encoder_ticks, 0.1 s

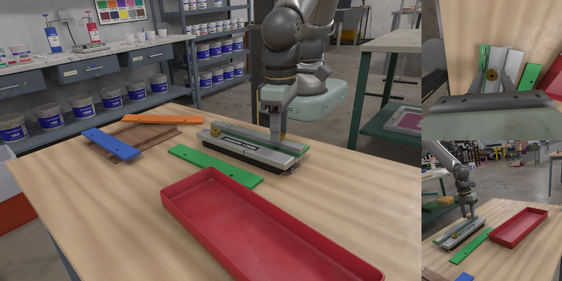R joints 40 32 -39 106 25 51 76, 212 -465 67, 0 0 -100, 24 -97 0, 38. Torso joints 335. Base. Camera 512 -961 341, -66 61 -44, 71 70 -9
2501,2411,1608,3251,2334,2630,2911,38,335,0,0,2048

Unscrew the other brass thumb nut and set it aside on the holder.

2445,2439,1528,3251,2395,2650,3195,38,335,0,0,2048
